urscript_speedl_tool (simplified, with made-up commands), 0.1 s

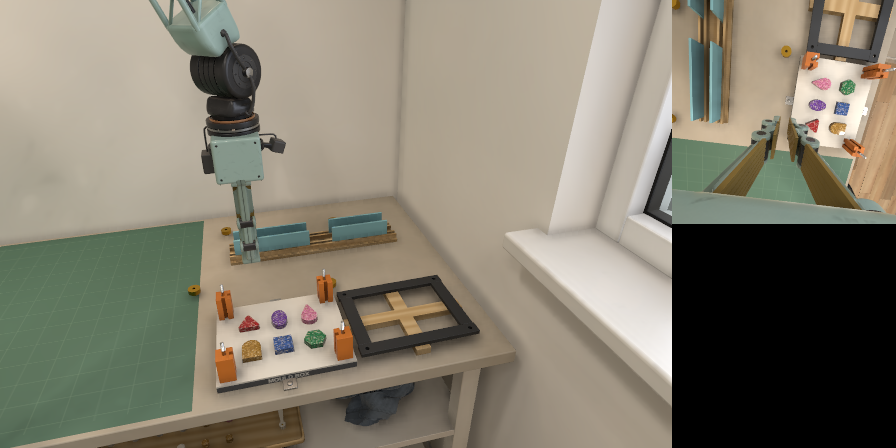R -183 469 753, 0 100 -2, 23 -2 -97, 16. Base. Camera 1404, -1 48 87, 100 3 0

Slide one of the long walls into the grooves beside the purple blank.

speedl(in_tool([0.078, -0.258, 0.023, 0.00, 0.00, 0.00]), a=5)
rq_move(232)
set_base([0.000, 0.000, 0.00])
